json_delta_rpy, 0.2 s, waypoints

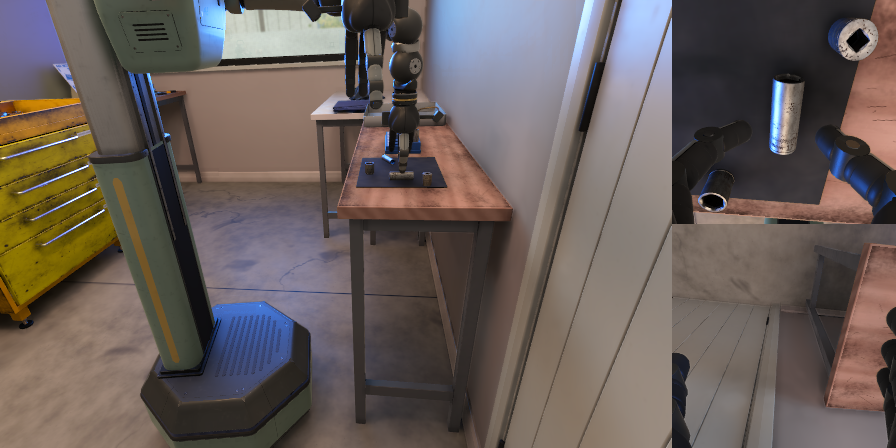R 435 -313 1063, 0 0 -100, 0 100 0, 126, tips 0 -75 145, 23 74 147, 0 74 147, -23 74 147. L 562 -17 850, 0 1 -100, -15 -99 -1, 42, tips 0 31 144, 23 -98 133, 0 -29 146, -23 -103 129. Base. Camera 353 -914 1128, 3 90 -44, 100 -5 -5

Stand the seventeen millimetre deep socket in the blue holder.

{"right": {"position": {"x": 0.0, "y": -0.4, "z": -0.2}}, "left": {"position": {"x": 0.1, "y": -0.1, "z": -6.9}, "rotation": {"roll": 0.0, "pitch": -0.1, "yaw": 0.1}, "grip": 0.33, "thumb": {"thumb_x": 0.0, "thumb_y": -1.0, "thumb_z": 0.0}, "index": {"index_x": 0.0, "index_y": -4.7, "index_z": -4.6}, "middle": {"middle_x": 0.0, "middle_y": 1.0, "middle_z": 0.0}, "ring": {"ring_x": 0.0, "ring_y": 0.7, "ring_z": 0.0}}, "base": {"forward": -0.1, "left": 0.0, "turn_left": 0.0}}
